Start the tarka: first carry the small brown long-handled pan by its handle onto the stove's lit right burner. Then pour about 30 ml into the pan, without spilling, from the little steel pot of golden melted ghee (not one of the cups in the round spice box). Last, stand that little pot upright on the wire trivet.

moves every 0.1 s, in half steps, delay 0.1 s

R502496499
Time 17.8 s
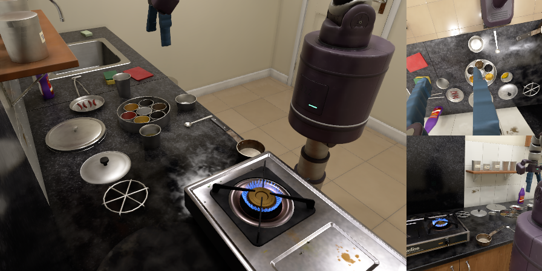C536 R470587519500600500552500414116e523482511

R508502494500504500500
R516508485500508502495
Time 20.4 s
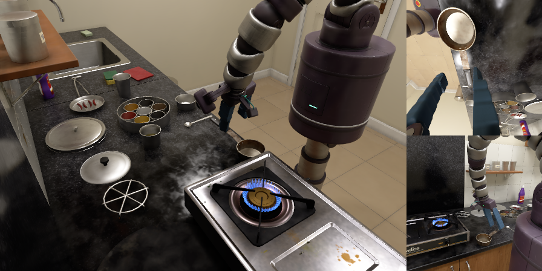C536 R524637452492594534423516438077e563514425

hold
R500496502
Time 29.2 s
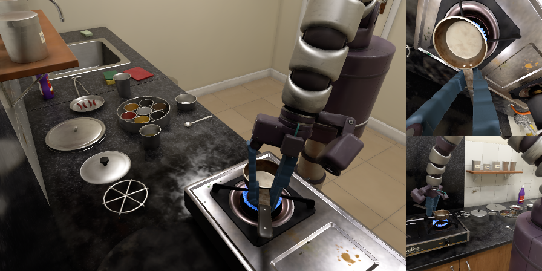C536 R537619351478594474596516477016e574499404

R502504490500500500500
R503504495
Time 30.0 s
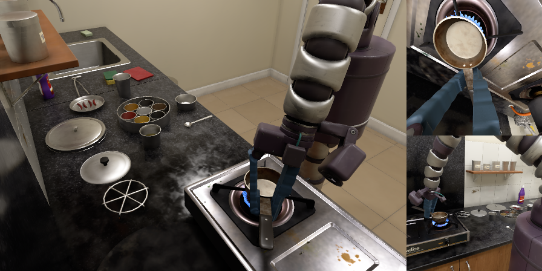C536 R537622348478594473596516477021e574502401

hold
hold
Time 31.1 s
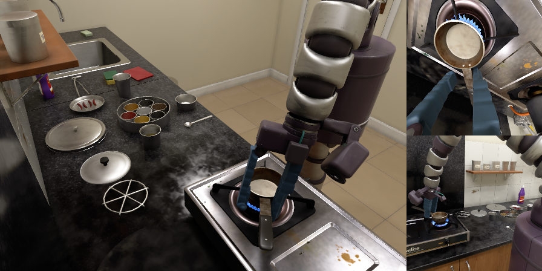C536 R539620348478594474596516477056e576500402

R486416521491498502500
R470438546494500501506
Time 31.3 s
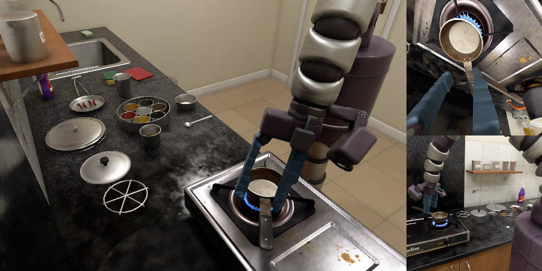C536 R539611348477593471596516476062e579493405

R456468571494502499500
R447490588497502497505
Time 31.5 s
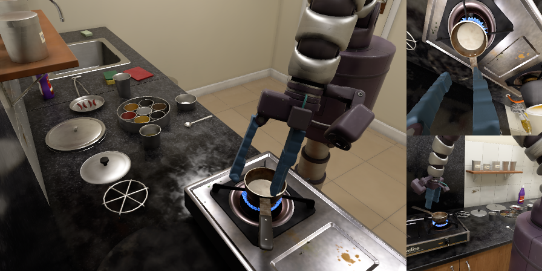C536 R536604353477592468596516476068e576487411

R445502596499502498500
R444508593498502500506
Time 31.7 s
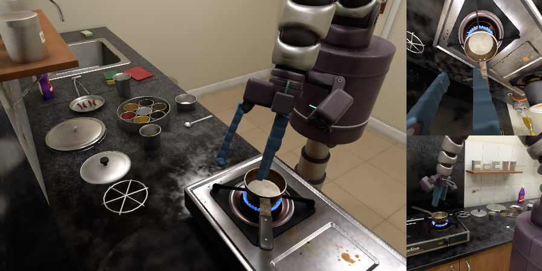C536 R531603362477591466596515475073e569485420

R445510596
R445510596500502500505
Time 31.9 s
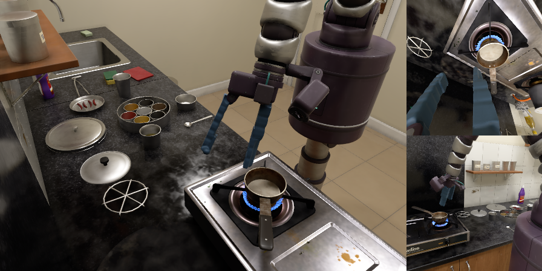C536 R524604372477591465596514475079e562485429

R443508591498502500500
R442510593498504500504
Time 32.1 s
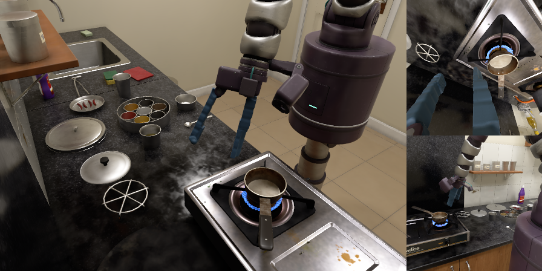C536 R518606382478591464596514474084e556485438

R446512594
R448514592500502498504
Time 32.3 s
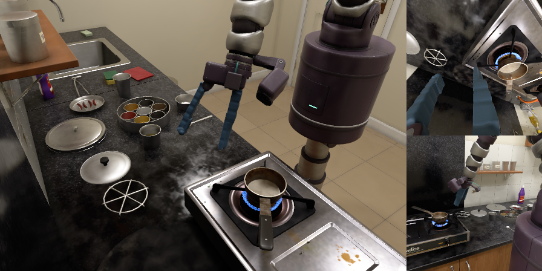C536 R512607392478590463595513473088e549487448

R449516590500502498500
R447518590500502500504
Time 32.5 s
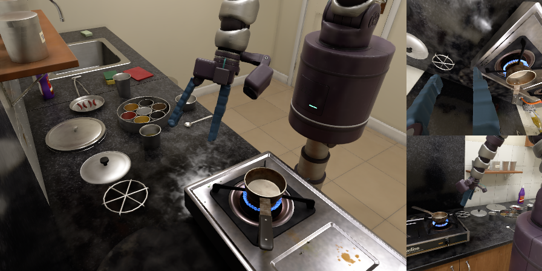C536 R506609402478590463595512473091e543489458

R450520585
R450522585500504500500
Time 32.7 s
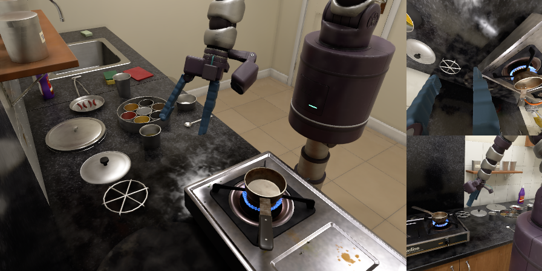C536 R500611412478590462595511472095e538492469

R449524582e471532567
R449526580502502500503
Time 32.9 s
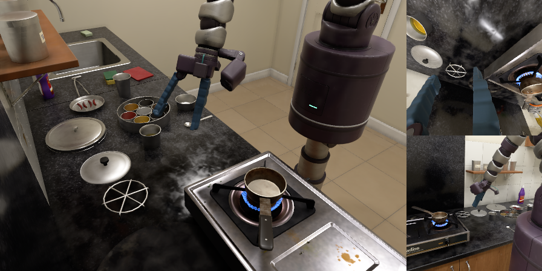C536 R494614422478590462595511471095e535496479

R452528577
R452530577501502502500
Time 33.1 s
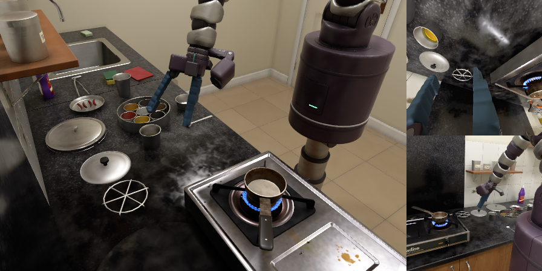C536 R489618431478590462595510471098e532500487

R450532576501502502500
R455536573e488540530
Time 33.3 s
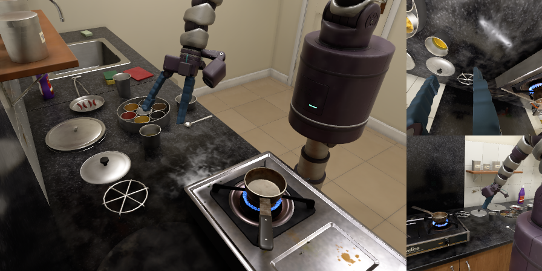C536 R483621440478590461595511471098e531506494

R456536569e476532513
R460536562e474530504
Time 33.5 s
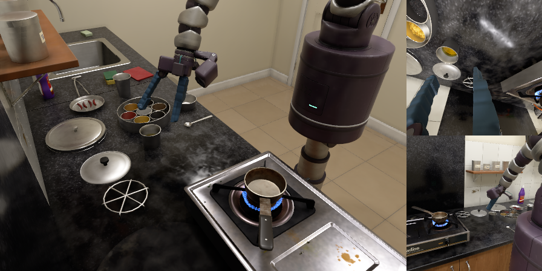C536 R478626448478589461595510470099e530511499

R469522544e477518501
R483514527e480506499
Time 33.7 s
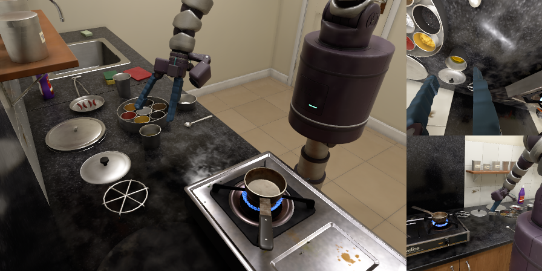C536 R474630456478590461595510471098e528515501

R493504513
hold
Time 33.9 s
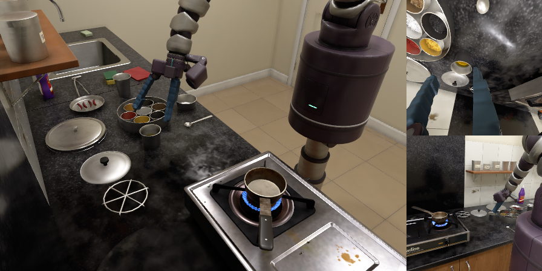C536 R472632459478590462595510471098e526516501

hold
R500496498
